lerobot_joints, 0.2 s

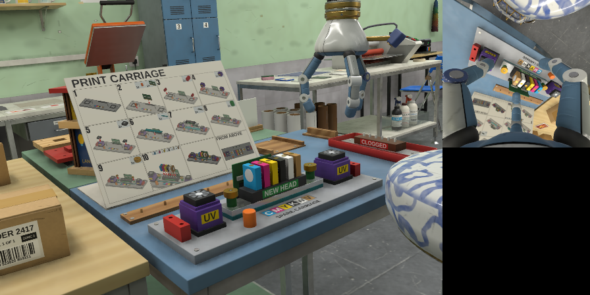R joints -5 -7 10 136 6 49 -79, 322 89 172, 0 7 -100, 0 100 7, 85, tips 0 -50 147, 44 25 147, -44 26 147. Torso joints 519. Base. Camera -181 703 304, 80 -55 -24, -59 -81 -8
{"j1.pos": -5.0, "j2.pos": -6.6, "j3.pos": 9.8, "j4.pos": 136.2, "j5.pos": 6.2, "j6.pos": 49.2, "j7.pos": -79.2, "grip.pos": 60, "thumb_x.pos": 0.0, "thumb_y.pos": -50.2, "thumb_z.pos": 146.5, "index_x.pos": 44.2, "index_y.pos": 25.5, "index_z.pos": 146.5, "middle_x.pos": -43.9, "middle_y.pos": 25.8, "middle_z.pos": 146.6, "t1.pos": 518.6, "forward.pos": 0.0, "left.pos": 0.0, "turn_left.pos": 0.0}

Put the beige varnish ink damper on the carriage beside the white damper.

{"done": true}
